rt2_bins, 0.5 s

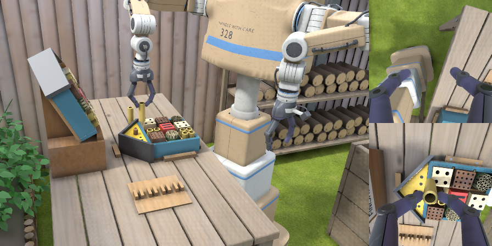R 408 -213 175, 0 -1 -100, -94 33 0, 20, tips 0 -19 145, 0 18 146. L 299 331 190, 0 -1 -100, 99 -15 0, 68, tips 0 42 146, 0 -42 146. Base. Camera 1210 781 715, -65 -62 -44, -70 71 4

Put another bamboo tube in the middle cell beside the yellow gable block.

0 128 152 128 128 128 113 244 128 128 128 128 128 128 128 128 128 128 128 128 117 128 128 128 128 128 128 128 128 128
